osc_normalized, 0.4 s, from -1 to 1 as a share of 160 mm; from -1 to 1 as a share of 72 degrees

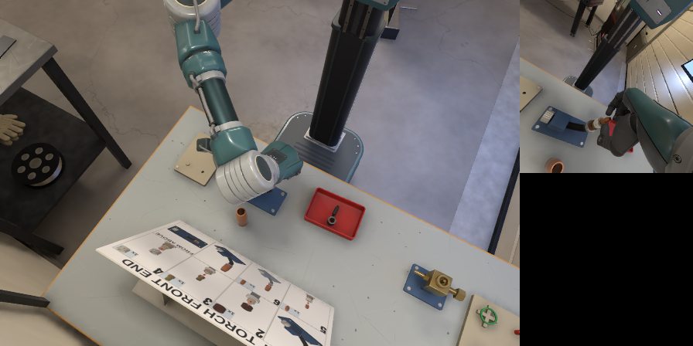R 507 38 153, -1 1 -100, -100 9 1, 8, tips 17 30 106, 18 63 108, 6 44 74, -10 40 66, -21 39 60. Camera 801 180 863, -36 -21 -91, -50 86 -1

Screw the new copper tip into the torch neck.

[0.002, -0.008, -0.005, 0.002, 0.000, 0.002, 0.83, 0.000, 0.000, 0.000, 0.000, 0.000, 0.000, 0.000, 0.000, 0.000, 0.000, 0.000, 0.000, 0.000, 0.000, 0.000]
